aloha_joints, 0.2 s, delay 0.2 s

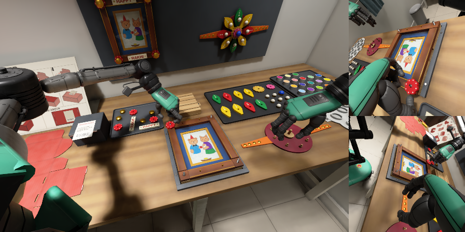R joints 97 30 -92 66 127 -80 -82, 545 -86 122, 0 0 -100, -40 92 0, 35, tips 15 22 124, 24 72 125, 7 72 125, -10 40 66, -21 39 60. L joints 96 66 -100 83 128 -70 -84, 493 307 61, -1 1 -100, 1 100 1, 30, tips 16 -16 107, 16 -78 108, 6 -43 74, -10 -40 66, -21 -39 60. Torso joints 225. Base. Head 30 35. Camera 141 44 482, 62 41 -67, 49 -87 -7
[1.668, 1.154, -1.749, 1.453, 2.234, -1.228, -1.472, 0.31, 0.016, -0.016, 0.107, 0.016, -0.078, 0.108, 0.006, -0.043, 0.074, -0.010, -0.040, 0.066, -0.021, -0.039, 0.060, 1.692, 0.532, -1.605, 1.159, 2.210, -1.402, -1.431, 0.37, 0.015, 0.022, 0.124, 0.024, 0.072, 0.125, 0.007, 0.072, 0.125, -0.010, 0.040, 0.066, -0.021, 0.039, 0.060, 0.225, 0.000, 0.000, 0.000, 0.522, 0.609]

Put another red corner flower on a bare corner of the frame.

[1.725, 1.291, -1.760, 1.383, 2.242, -1.195, -1.354, 0.32, 0.016, -0.015, 0.107, 0.016, -0.078, 0.108, 0.006, -0.044, 0.074, -0.010, -0.040, 0.065, -0.021, -0.039, 0.060, 1.688, 0.530, -1.607, 1.156, 2.209, -1.401, -1.434, 0.37, 0.015, 0.021, 0.124, 0.024, 0.072, 0.125, 0.006, 0.071, 0.125, -0.010, 0.040, 0.066, -0.021, 0.039, 0.060, 0.227, 0.000, 0.000, 0.000, 0.522, 0.608]
